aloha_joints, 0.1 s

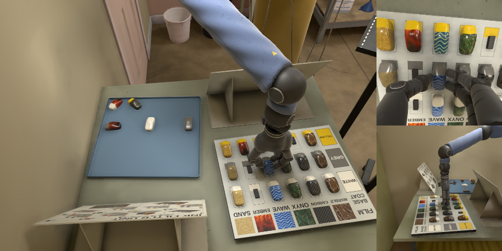R joints 87 37 -105 79 -71 3 37, 868 -292 52, -1 5 -100, -9 99 5, 23, tips 0 -23 176, 15 23 178, -15 23 178. Torso joints 853. Base. Camera 1342 -519 886, -61 -4 -79, 2 100 -6
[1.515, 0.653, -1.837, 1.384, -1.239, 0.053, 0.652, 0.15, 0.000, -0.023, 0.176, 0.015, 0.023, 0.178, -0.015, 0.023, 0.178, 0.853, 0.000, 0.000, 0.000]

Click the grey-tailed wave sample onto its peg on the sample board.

[1.502, 0.649, -1.838, 1.376, -1.229, 0.046, 0.648, 0.05, 0.000, 0.003, 0.165, 0.015, 0.001, 0.170, -0.015, 0.002, 0.169, 0.853, 0.000, 0.000, 0.000]
